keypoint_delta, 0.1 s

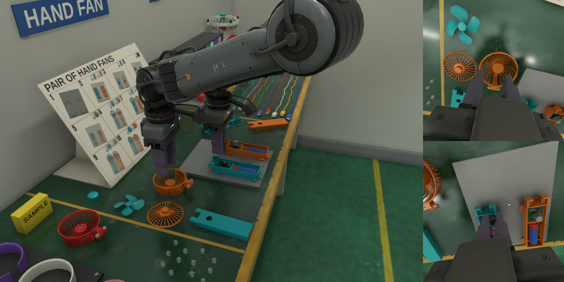R 12 455 750, 0 100 0, 34 0 94, 11. L -118 441 653, 0 100 0, 28 0 96, 36. Base. Camera 524, -1 50 87, 100 2 0

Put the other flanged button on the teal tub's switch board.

R516497480502500504498500494 L500500500 B500500500
